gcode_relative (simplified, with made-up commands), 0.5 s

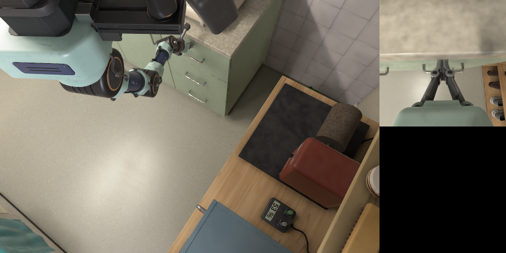R 122 559 184, 32 58 -75, 87 -48 0, 0. Base. Camera 300 -318 1337, -11 35 -93, 99 9 -8

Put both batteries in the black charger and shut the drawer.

G91 G1 X-27.3 Y-47.9 Z16.9 A-0.1 B0.1 C-0.5 S40.0
